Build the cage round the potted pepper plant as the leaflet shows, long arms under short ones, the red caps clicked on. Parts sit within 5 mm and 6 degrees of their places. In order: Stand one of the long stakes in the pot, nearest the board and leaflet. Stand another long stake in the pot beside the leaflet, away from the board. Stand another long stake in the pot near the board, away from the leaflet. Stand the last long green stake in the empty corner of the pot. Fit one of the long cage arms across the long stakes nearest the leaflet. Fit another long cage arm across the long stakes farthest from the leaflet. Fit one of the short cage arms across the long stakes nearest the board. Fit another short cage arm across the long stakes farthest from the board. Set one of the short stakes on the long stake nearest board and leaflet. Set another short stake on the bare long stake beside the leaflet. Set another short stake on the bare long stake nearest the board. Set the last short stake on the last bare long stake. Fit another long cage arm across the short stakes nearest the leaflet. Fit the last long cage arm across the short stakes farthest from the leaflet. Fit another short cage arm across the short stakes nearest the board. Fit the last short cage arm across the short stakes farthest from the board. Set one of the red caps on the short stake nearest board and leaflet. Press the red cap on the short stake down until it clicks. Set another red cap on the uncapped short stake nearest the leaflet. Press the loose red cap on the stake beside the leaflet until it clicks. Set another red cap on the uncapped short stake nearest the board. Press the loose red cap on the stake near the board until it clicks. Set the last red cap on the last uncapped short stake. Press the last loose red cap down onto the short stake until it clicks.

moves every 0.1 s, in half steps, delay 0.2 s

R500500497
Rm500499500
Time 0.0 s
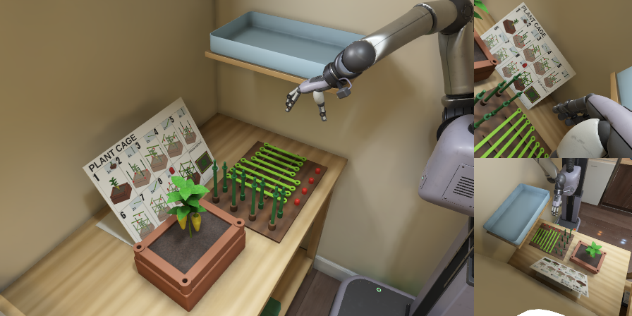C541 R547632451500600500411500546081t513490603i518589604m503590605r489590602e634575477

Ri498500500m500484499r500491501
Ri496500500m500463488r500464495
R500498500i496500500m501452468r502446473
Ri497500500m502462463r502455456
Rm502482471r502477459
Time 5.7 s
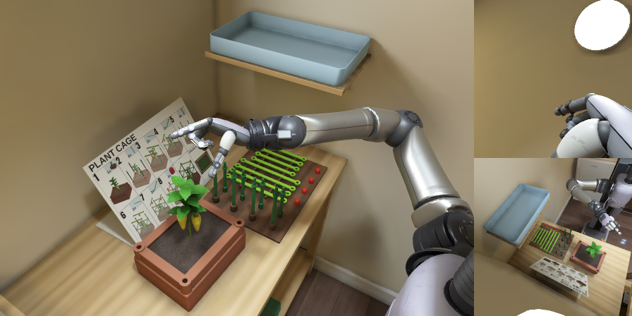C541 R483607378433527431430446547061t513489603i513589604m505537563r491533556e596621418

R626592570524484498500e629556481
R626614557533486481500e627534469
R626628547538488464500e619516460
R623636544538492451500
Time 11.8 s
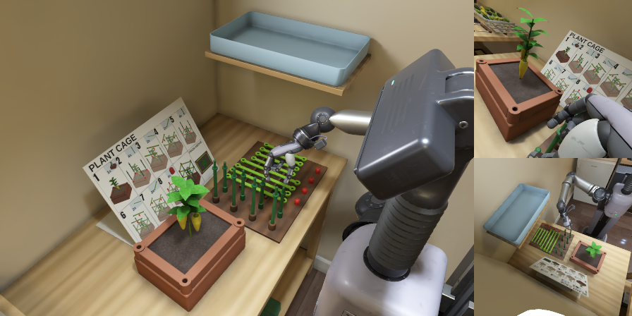C541 R529673426490588454402500521020t513517604i513562605m505537562r491534556e624626414

R500558500t500504500i500496500
R499534498i500496500
R499516498t500504500i500496500
R499506498t500504500i500496500
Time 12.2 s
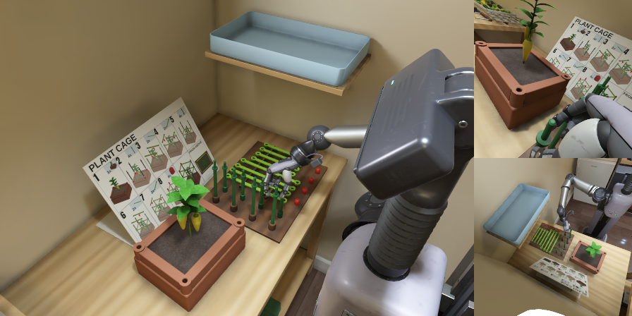C541 R529687427490588454402500521012t513522604i513557605m505537562r491534556e622628416

Ri500496500
Rt499504500i500495500
Rt499504500i500495500
Rt500504500i501495500
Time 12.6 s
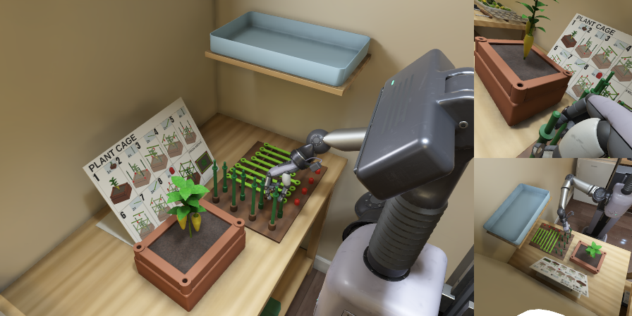C541 R529689427490588454402500521006t513526604i513553605m505537562r491534556e622628416

Rt500504500i500495500
Rt500502499i500498499
Rt501506498i501494498m500500499r500500499
Rt501509497i501492497m500500497r500500497
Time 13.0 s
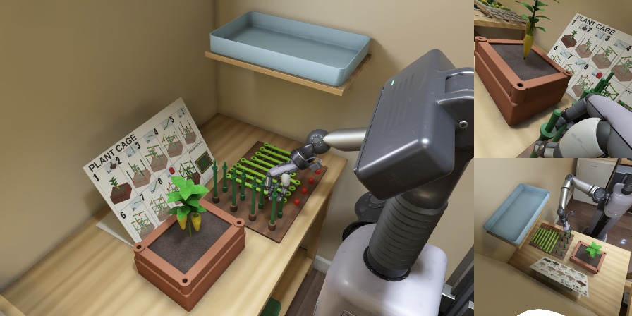C541 R529689427490588454402500521002t512529605i513550606m505537562r491534556e622628416

Rr500498500
Rr500498500
Rr500498499
Rr500498499
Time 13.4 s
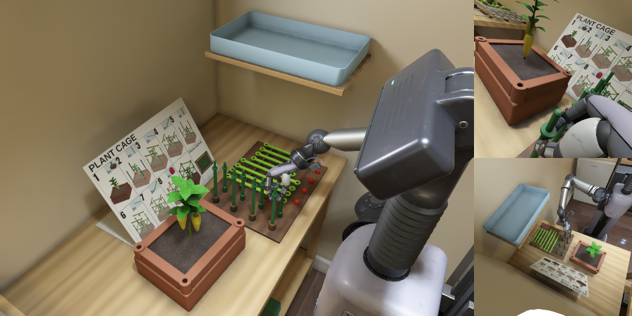C541 R529689427490588454402500521000t512530604i513549605m505537560r491532554e622628416

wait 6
R499476498
R499454498
R495432497
R489428496
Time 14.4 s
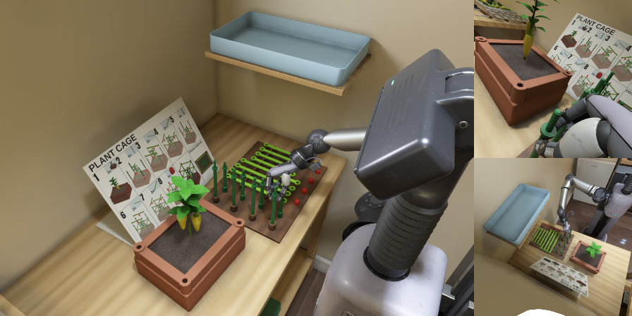C541 R529687427490588454402500521000t512530604i513549605m505537560r491531554e622627416

R478434495e497494503
R467444494e483498514
R452454492
R443458490
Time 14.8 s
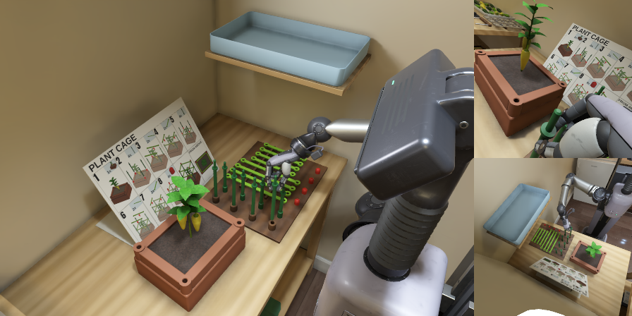C541 R528677426490588454402500522000t512530604i513549605m505537560r491531554e623627415

R436460490
R430458490
R424456489498502501500
R418452491
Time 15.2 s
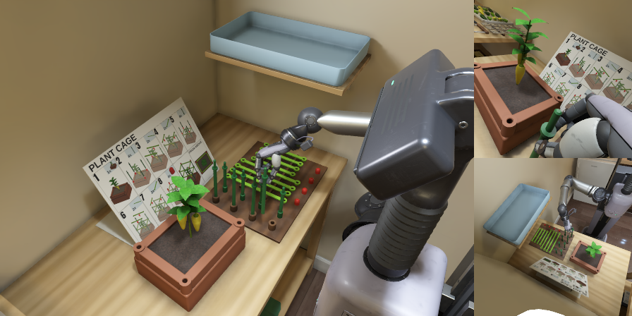C541 R520669425490588454402500521000t512530604i513549605m505537560r491531554e618629420

R407448496
R393444502e384544550
R379448513e366536544
R371452522
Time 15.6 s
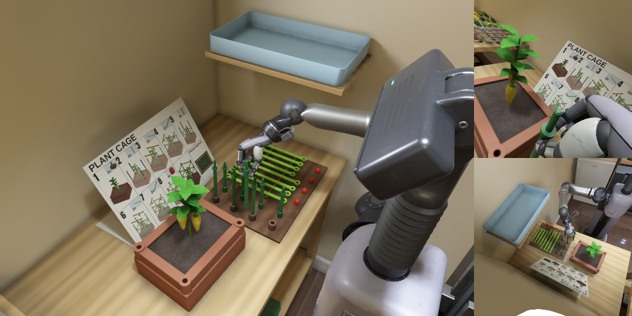C541 R504661425490588454402500522000t512530604i513549605m505537560r491531554e601638430

R372464529
R379474531
R401492527
R425508519
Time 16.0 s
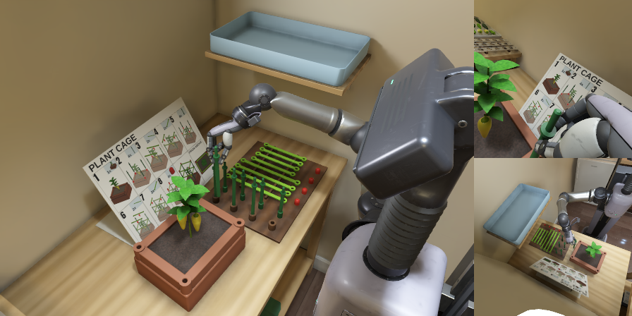C541 R483653429490588453402500522000t512530604i513549605m505537560r491531554e577641435

R458512511
hold
hold
hold
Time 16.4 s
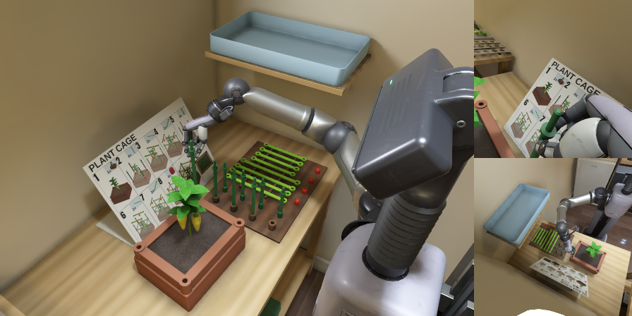C541 R471654432490588453402500522000t512530604i513549605m505537560r491531554e568641434

hold
hold
hold
R503498497
hold
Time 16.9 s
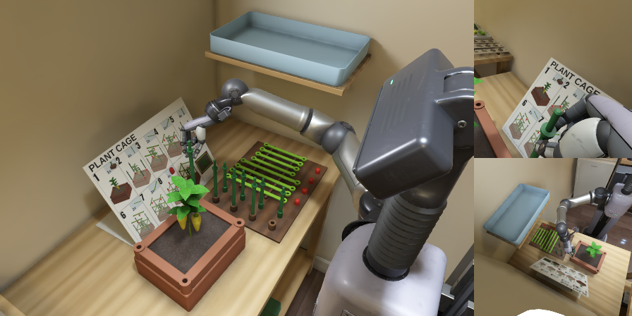C541 R471654433489588454402500522000t512530604i513549605m505537560r491531554e567641434

hold
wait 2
R502516496501500502500
R503534495503500503500
R503538495e516518500
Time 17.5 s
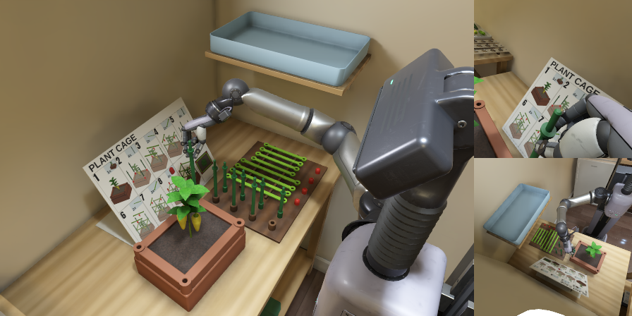C541 R471654433489588454402500522000t512530604i513549605m505537560r491531554e568641434

R503528497e510516500
R500518497
R499512498
R500512497
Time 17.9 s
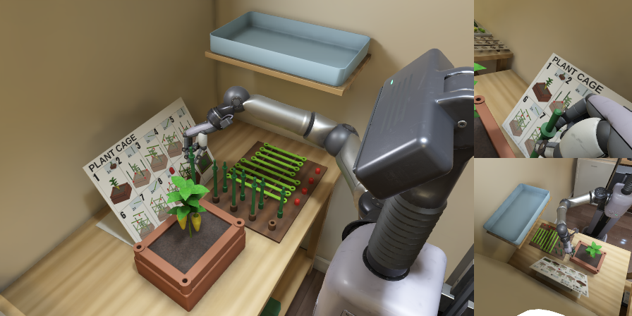C541 R472660432488588454403498522000t512530604i513549605m505537560r491531554e570644434

R500514497
R500522497
R500532497
R500544497
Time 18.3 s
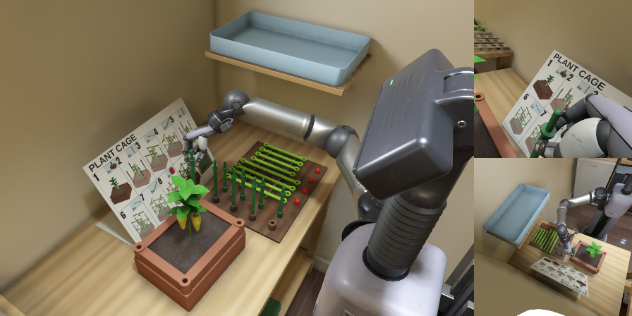C541 R472662432488588455402498522000t512530604i513549605m505537560r491531554e570644434

R500550497
R502540499
hold
hold
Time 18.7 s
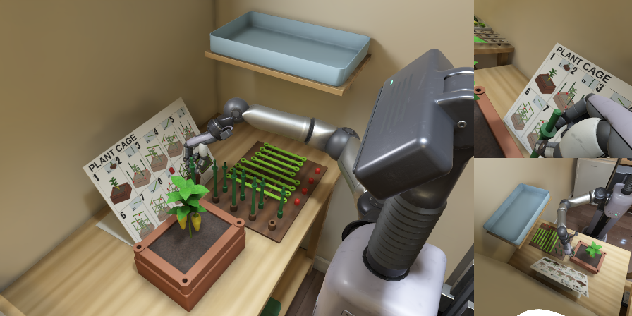C541 R472670432488588454402498522000t512530604i513549605m505537560r491531554e572647434

R500500497
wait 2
R499498498t501504499i501496499
R499496498t499500500i500499500
R499494498t500498500i500502500
R500492497t500497500i500503500
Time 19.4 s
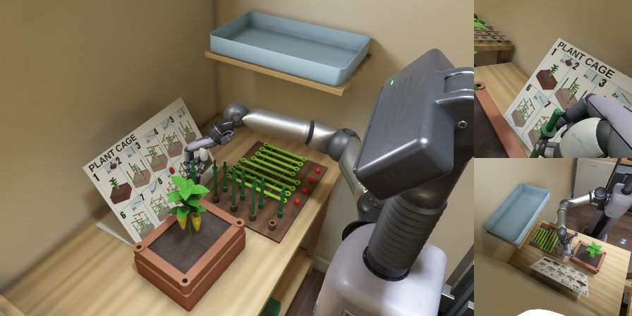C541 R472671433488588455402498522001t513530604i513549606m505537560r491531554e572647434

R500490497t500496500i499504500
R500484497t500492500i499508500m500500501r500501501
R500460497t500487500i499513500m500500502r500502501e493494501
R500432497e490488500
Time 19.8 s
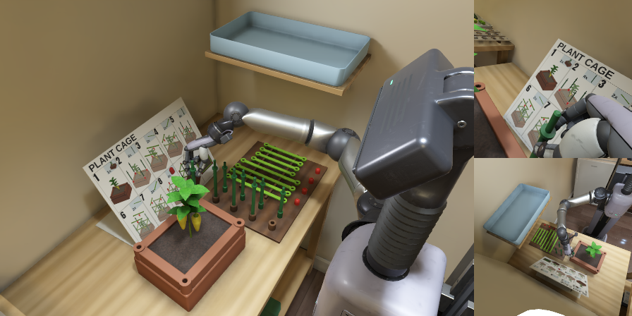C541 R472670433488588455402498522005t512527604i513551606m505537560r491531554e572646434

R500414497r500502501
R506416498500504500500m500500501
R517432499500508500500
R533452499500512500500
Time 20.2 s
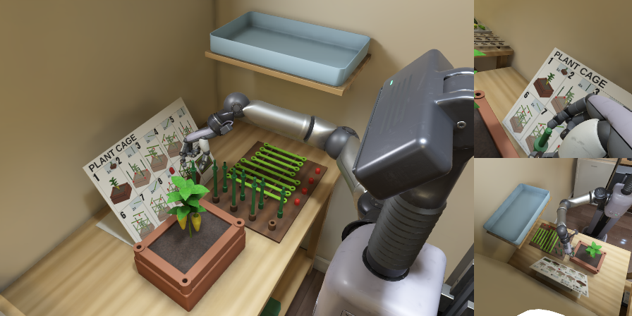C541 R472662433488588455403498522023t512515604i512564606m505537561r491533555e570644434

R547476501500516500500
R558496502500518500500
R567514500500520500500
R574524499499522498500
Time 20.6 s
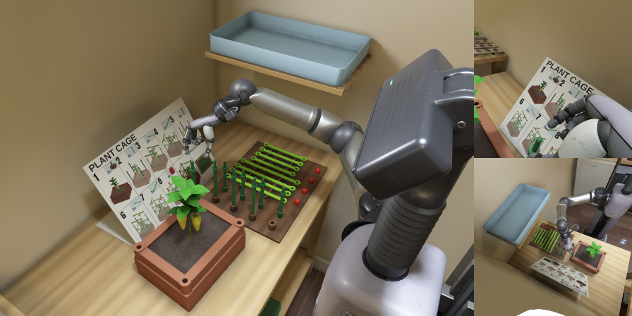C541 R477652433485588456404498529024t512514604i512564606m505537562r491534555e577640435

R577532494499524498500
R578536491499526498500
R576538492500526500500
R576538495499524498500
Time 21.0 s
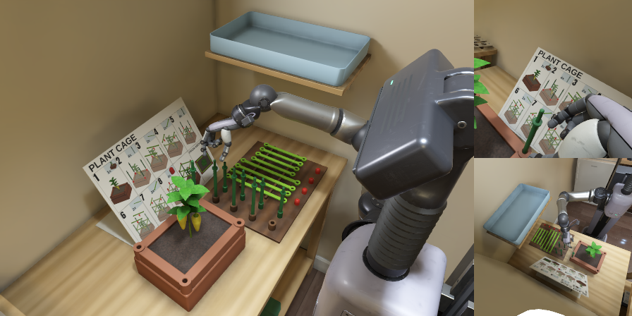C541 R489657433479588458409499542024t512514604i512564606m505537562r491534555e593639433

R579536503499526498500
R580536507499526498500
R577536512499526498500
R567536513499522498500e569466455
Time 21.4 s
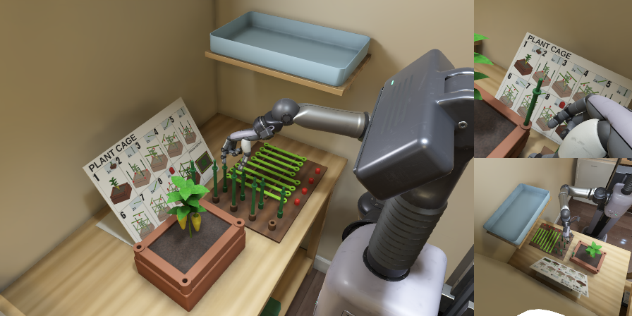C541 R502663433473588461417499555024t512514604i512564606m505537562r491534555e609635426

R551540512499518498500e546470465
R537542511502512499500e533476474
R521532506502508499500e519490485
hold
